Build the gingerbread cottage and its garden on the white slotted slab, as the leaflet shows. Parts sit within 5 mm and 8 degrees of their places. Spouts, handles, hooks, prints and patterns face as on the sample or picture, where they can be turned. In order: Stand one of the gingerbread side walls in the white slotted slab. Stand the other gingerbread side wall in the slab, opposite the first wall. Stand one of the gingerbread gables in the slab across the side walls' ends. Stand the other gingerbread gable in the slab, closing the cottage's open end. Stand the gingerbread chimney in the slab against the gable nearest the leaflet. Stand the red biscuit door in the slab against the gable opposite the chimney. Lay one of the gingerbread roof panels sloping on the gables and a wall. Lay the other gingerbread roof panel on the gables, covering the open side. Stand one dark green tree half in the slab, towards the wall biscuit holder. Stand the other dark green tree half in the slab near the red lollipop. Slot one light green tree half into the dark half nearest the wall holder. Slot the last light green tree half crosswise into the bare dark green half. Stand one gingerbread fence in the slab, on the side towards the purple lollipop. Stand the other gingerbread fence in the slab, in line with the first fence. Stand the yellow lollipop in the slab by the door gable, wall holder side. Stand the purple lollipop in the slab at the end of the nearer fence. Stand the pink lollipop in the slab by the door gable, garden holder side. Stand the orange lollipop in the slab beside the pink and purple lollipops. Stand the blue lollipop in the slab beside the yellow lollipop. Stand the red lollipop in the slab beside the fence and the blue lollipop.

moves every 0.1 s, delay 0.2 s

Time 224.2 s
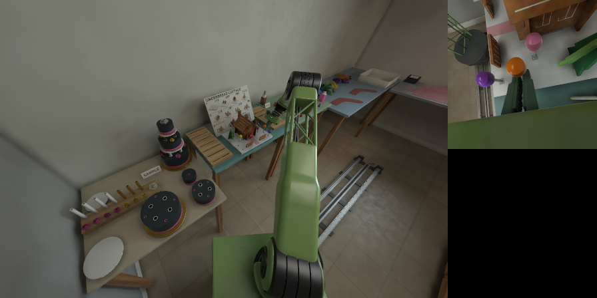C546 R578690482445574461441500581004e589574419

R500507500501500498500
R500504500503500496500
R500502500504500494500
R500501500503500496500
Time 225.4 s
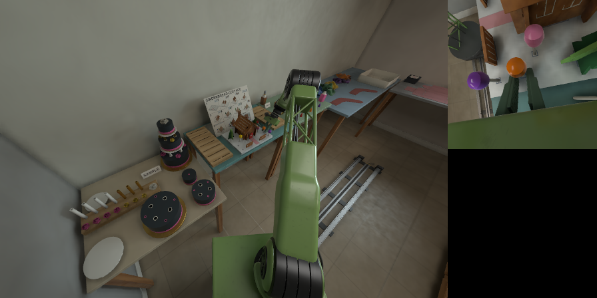C546 R578694482451579464441500581016e587571418

R503497502
R506493505
R512487509
R516481512500500500495
R517473511
R514466508
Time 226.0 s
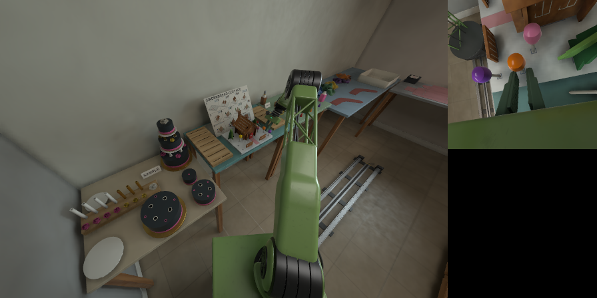C546 R581690485451579464441500581016e589572417

R507458503
R499452498
R493454496
R490462495
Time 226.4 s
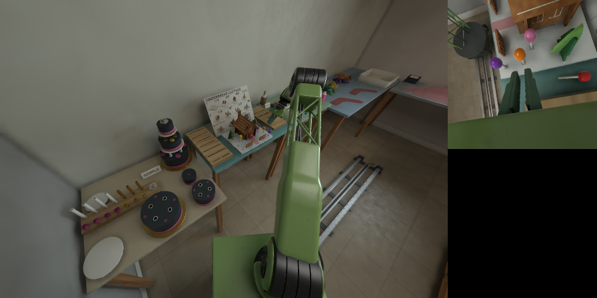C546 R586674488451579464441500581011e590564413

R492477496
R495488496
R498497498
hold
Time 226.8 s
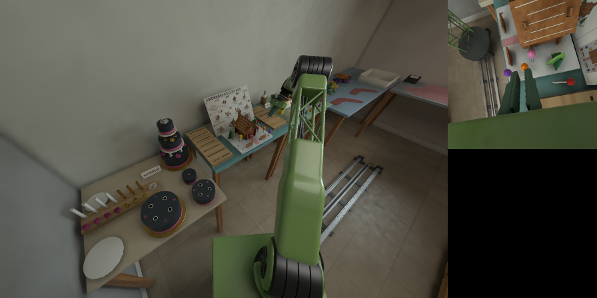C546 R583660486451579464441500581011e587555410

hold
hold
B501499500
B504495498
B509486494
